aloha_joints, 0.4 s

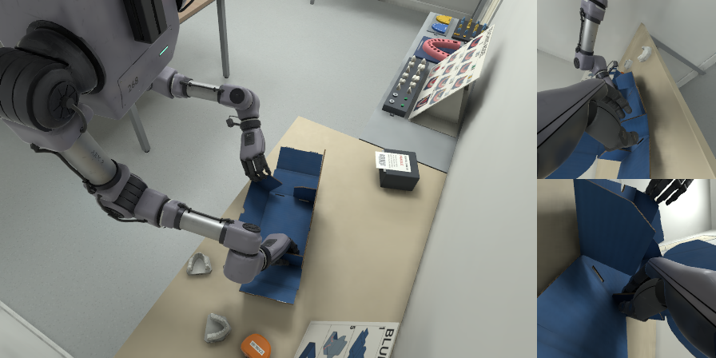R joints -6 -10 92 38 -64 -117, 426 -82 22, 54 9 -84, -5 100 7, 0, tips 13 39 124, 21 51 125, 5 52 125, -11 52 122, -29 51 109. L joints -34 2 126 50 -67 -102, 271 141 98, 46 -13 -88, -6 98 -18, 34, tips 15 -22 125, 23 -71 125, 5 -71 125, -13 -72 122, -33 -72 109. Torso joints 651. Base. Camera 479 -512 944, -16 59 -79, 96 29 3
[-0.586, 0.034, 2.203, 0.870, -1.170, -1.773, 0.36, 0.015, -0.022, 0.125, 0.023, -0.071, 0.125, 0.005, -0.071, 0.125, -0.013, -0.072, 0.122, -0.033, -0.072, 0.109, -0.099, -0.170, 1.605, 0.671, -1.126, -2.036, 0.00, 0.013, 0.039, 0.124, 0.021, 0.051, 0.125, 0.005, 0.052, 0.125, -0.011, 0.052, 0.122, -0.029, 0.051, 0.109, 0.651, 0.000, 0.000, 0.000]

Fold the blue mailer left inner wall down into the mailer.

[-0.544, 0.007, 2.137, 0.860, -1.167, -1.804, 0.30, 0.015, -0.027, 0.124, 0.023, -0.070, 0.125, 0.005, -0.069, 0.125, -0.013, -0.067, 0.122, -0.032, -0.068, 0.109, -0.098, -0.166, 1.594, 0.674, -1.122, -2.035, 0.00, 0.020, 0.059, 0.116, 0.020, 0.043, 0.121, 0.005, 0.045, 0.122, -0.011, 0.050, 0.121, -0.030, 0.050, 0.109, 0.650, 0.000, 0.000, 0.000]
